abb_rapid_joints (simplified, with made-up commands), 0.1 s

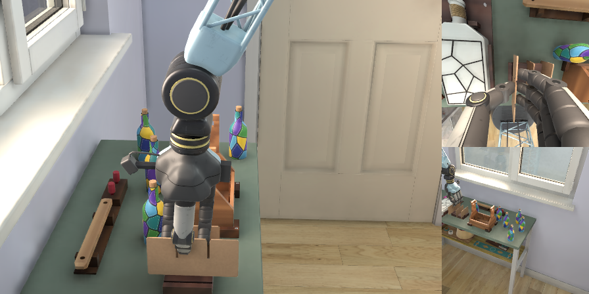R joints -19 47 -13 107 12 24 89, 706 76 112, 7 -8 -99, 0 -100 8, 0, tips 0 -11 175, 30 10 178, 0 10 178, -30 10 178. Torso joints 582. Base. Camera 605 906 670, 5 -90 -42, -100 -5 1
MoveAbsJ [-19.3,46.7,-13.5,107.4,11.6,24.1,89.4], v10, fine, tool0;
g_MoveTo 0.0;
Set_thumb [0.0,-11.0,175.4];
Set_index [30.3,10.1,177.7];
Set_middle [0.0,10.1,177.7];
Set_ring [-30.3,10.0,177.7];
Set_torso [582.5];
Set_base [0.0,0.0,0.0];

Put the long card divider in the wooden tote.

MoveAbsJ [-20.8,43.4,-16.8,107.7,13.0,28.2,93.7], v200, fine, tool0;
Set_thumb [0.0,2.3,169.5];
Set_index [30.3,3.5,175.2];
Set_middle [0.0,3.5,175.4];
Set_ring [-30.3,3.3,175.3];
Set_base [0.1,0.0,0.0];
